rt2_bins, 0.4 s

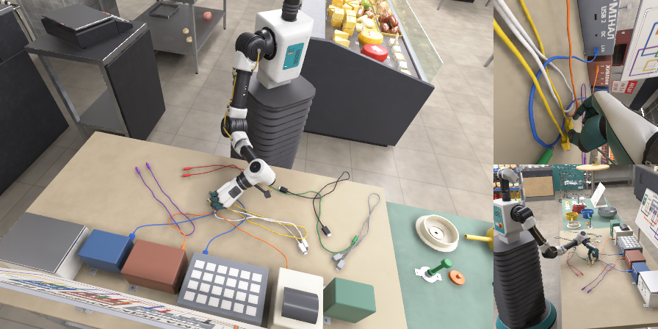R 371 -520 21, -59 -40 -71, 56 -83 0, 9, tips 12 31 123, 15 65 125, 7 43 74, -10 40 66, -21 39 59. Base. Camera 899 -759 910, -54 38 -75, 51 86 7

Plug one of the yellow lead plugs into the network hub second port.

0 128 127 125 128 128 128 220 128 126 128 128 129 129 128 128 128 128 128 129 128 129 128 128 128 128
